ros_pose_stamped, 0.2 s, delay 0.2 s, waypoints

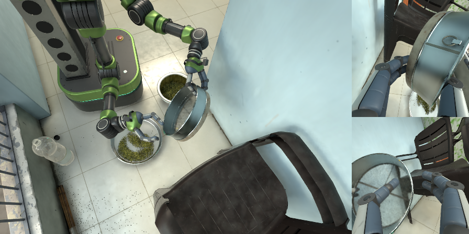R 260 -628 486, 77 -61 21, -56 -79 -25, 48, tips 0 -33 146, 12 32 146, -12 32 146. L 484 -487 492, 10 -86 -51, -92 -28 28, 19, tips 0 29 143, 12 -6 147, -12 -8 147. Camera 230 -930 1290, 13 39 -91, 97 -23 4
right_pose: {position: {x: 0.2603, y: -0.6283, z: 0.4859}, orientation: {x: 0.561, y: -0.280, z: 0.763, w: 0.159}}
right_gripper: {position: 0.0484}
right_thumb: {thumb_x: 0.0000, thumb_y: -0.0332, thumb_z: 0.1455}
right_index: {index_x: 0.0115, index_y: 0.0323, index_z: 0.1464}
right_middle: {middle_x: -0.0115, middle_y: 0.0323, middle_z: 0.1464}
left_pose: {position: {x: 0.4840, y: -0.4871, z: 0.4920}, orientation: {x: 0.736, y: -0.461, z: 0.311, w: 0.386}}
left_gripper: {position: 0.0192}
left_thumb: {thumb_x: 0.0000, thumb_y: 0.0295, thumb_z: 0.1432}
left_index: {index_x: 0.0115, index_y: -0.0057, index_z: 0.1468}
left_middle: {middle_x: -0.0115, middle_y: -0.0079, middle_z: 0.1466}

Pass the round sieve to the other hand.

right_pose: {position: {x: 0.2980, y: -0.6423, z: 0.4559}, orientation: {x: 0.563, y: -0.279, z: 0.762, w: 0.157}}
right_gripper: {position: 0.0329}
right_thumb: {thumb_x: 0.0000, thumb_y: -0.0246, thumb_z: 0.1456}
right_index: {index_x: 0.0115, index_y: 0.0239, index_z: 0.1465}
right_middle: {middle_x: -0.0115, middle_y: 0.0239, middle_z: 0.1465}
left_pose: {position: {x: 0.4847, y: -0.4876, z: 0.4918}, orientation: {x: 0.734, y: -0.459, z: 0.313, w: 0.390}}
left_gripper: {position: 0.0037}
left_thumb: {thumb_x: 0.0000, thumb_y: 0.0174, thumb_z: 0.1417}
left_index: {index_x: 0.0115, index_y: 0.0212, index_z: 0.1278}
left_middle: {middle_x: -0.0115, middle_y: 0.0222, middle_z: 0.1258}
